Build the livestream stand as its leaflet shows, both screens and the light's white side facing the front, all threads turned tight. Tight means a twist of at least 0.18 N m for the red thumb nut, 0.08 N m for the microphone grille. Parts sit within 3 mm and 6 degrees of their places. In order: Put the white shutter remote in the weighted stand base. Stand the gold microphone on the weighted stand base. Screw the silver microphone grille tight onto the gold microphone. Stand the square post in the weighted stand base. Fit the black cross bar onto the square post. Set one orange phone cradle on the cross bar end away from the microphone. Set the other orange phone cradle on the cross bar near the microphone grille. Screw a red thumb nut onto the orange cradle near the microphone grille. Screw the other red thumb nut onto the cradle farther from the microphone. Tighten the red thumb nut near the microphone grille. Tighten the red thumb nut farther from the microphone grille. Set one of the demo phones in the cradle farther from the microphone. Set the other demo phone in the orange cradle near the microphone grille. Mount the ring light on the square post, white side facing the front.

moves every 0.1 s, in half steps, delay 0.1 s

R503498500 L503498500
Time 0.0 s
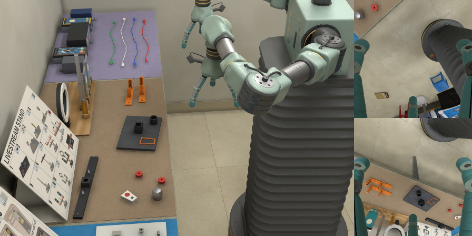C536 R522712681500600500499500400142t500418647i571541647m429541647e543670746 L528712581500600500501500600142t500582647i571459647m429459647e552668517

L508492494
L514482482
L526468467
L536454450
L547442435
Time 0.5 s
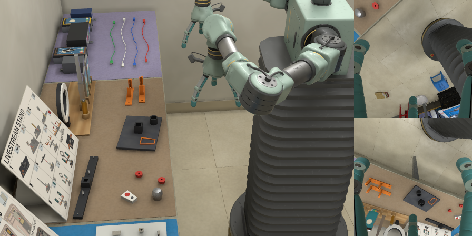C536 R522712681501600500499500400142t500418647i571541647m429541647e543670746 L530709578500600500501500600142t500582647i571459647m429459647e557666513

L553434426
L557428421
L558428420
L558430422
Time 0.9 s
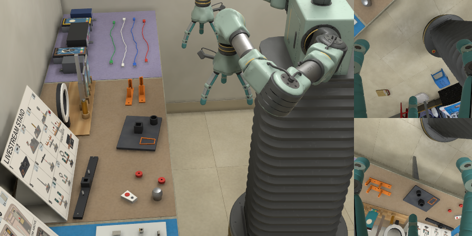C536 R522712681500600500499500400142t500418647i571541647m429541647e543670746 L538699566500600500501500600142t500582647i571459647m429459647e570660505

L556434426
L546442438
L539452451
L527468469
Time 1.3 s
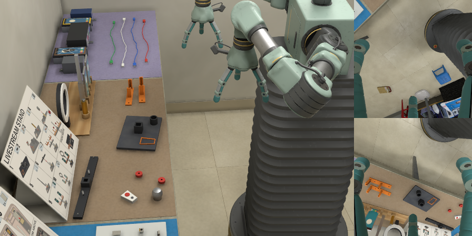C536 R522712681500600500499500400142t500418647i571541647m429541647e543670746 L546689554500600501501499600142t500582647i571459647m429459647e583658499

L516480484
hold
L503496500
hold
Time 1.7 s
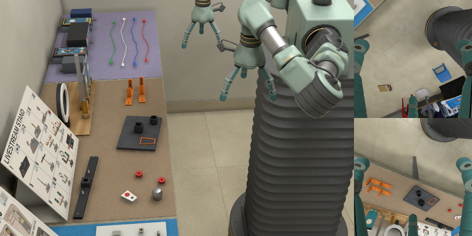C536 R522712681500600500499500400142t500418647i571541647m429541647e543670746 L549686550500600500501500600142t500582647i571459647m429459647e585657499

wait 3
L504496502
L505494504
hold
hold
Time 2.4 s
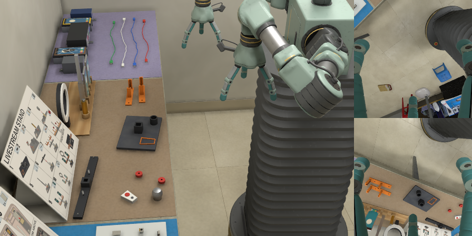C536 R522712681500600500499500400142t500418647i571541647m429541647e543670746 L549686550500600500501500600142t500582647i571459647m429459647e585657499

hold
hold
B503502503
B510506510
B520513521
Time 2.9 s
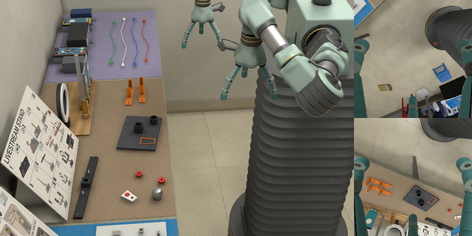C536 R521712680500600500500500400142t500418647i571541647m429541647e540670744 L549685550500600500500500600142t500582647i571459647m429459647e585657497

B529519531
L490504490 B537525539
B544529546
B548532550
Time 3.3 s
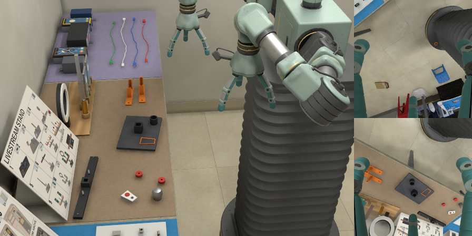C536 R501712658500600500511500401142t500418647i571541647m429541647e514670724 L543686531500600500489500599142t500582647i571459647m429459647e585657484

B549533552
B548533552
B545531550
B541528545
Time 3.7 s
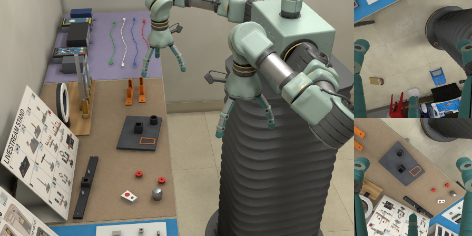C536 R479712624501600500526500403142t500418647i571541647m429541647e482670692 L540686505500600500474500597142t500582647i571459647m429459647e590657465

B535524537
B527518529
B518511519
B508505509
